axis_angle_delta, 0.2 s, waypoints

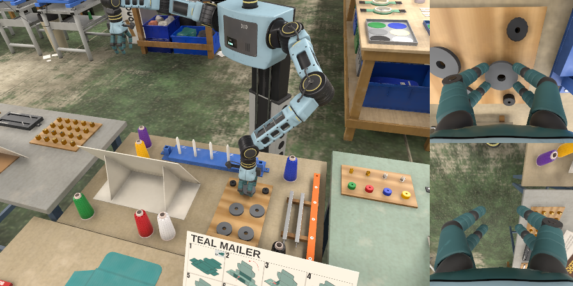R 436 -480 410, 0 0 -100, 86 51 0, 49, tips 19 -33 131, 19 33 131, -19 33 131, -19 -33 131. L 434 339 31, 0 0 -100, -89 -46 0, 37, tips 19 25 130, 19 -28 130, -19 -27 131, -19 29 130. Base. Camera 1046 900 968, -49 -59 -64, -73 68 -7

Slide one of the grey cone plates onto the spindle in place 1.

right position: -0.1 0.0 0.0; rotation: 0.11 -0.99 -0.06 0.1; gripper: 4.9; thumb: 0.0 0.0 0.0; index: 0.0 0.0 0.0; middle: 0.0 0.0 0.0; ring: 0.0 0.0 0.0
left position: -0.9 -1.2 3.5; rotation: 0.00 0.02 1.00 2.8; gripper: 2.2; thumb: 0.0 -1.1 -0.3; index: 0.0 1.2 -0.3; middle: 0.0 1.8 -0.5; ring: 0.0 -1.2 -0.3
base: 0.0 0.0 0.0
